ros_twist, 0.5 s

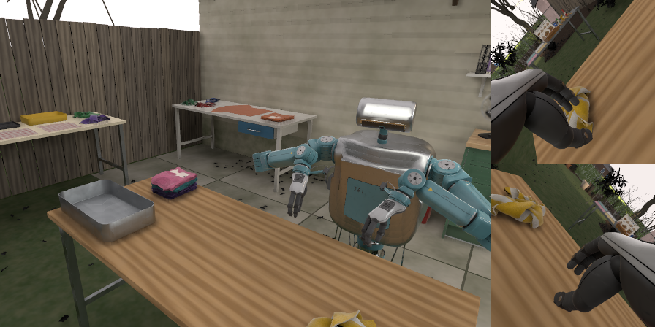R 490 -145 1013, 14 3 -99, 96 25 14, 43, tips 15 18 124, 21 76 126, 4 76 125. L 489 136 1013, 14 -4 -99, -95 27 -14, 44, tips 15 -17 124, 21 -76 126, 5 -77 126. Base. Camera 1415 376 1576, -72 -60 -34, -65 76 2

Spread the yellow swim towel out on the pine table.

right_twist: {linear: {x: 0.000, y: 0.000, z: 0.000}, angular: {x: 0.00, y: 0.00, z: 0.00}}
right_gripper: {position: 0.043}
right_thumb: {thumb_x: 0.000, thumb_y: 0.000, thumb_z: 0.000}
right_index: {index_x: 0.000, index_y: 0.000, index_z: 0.000}
right_middle: {middle_x: 0.000, middle_y: 0.000, middle_z: 0.000}
left_twist: {linear: {x: 0.000, y: 0.000, z: 0.000}, angular: {x: 0.00, y: 0.00, z: 0.00}}
left_gripper: {position: 0.044}
left_thumb: {thumb_x: 0.000, thumb_y: 0.000, thumb_z: 0.000}
left_index: {index_x: 0.000, index_y: 0.000, index_z: 0.000}
left_middle: {middle_x: 0.000, middle_y: 0.000, middle_z: 0.000}
cmd_vel: {linear: {x: 0.016, y: 0.090}, angular: {z: -0.004}}
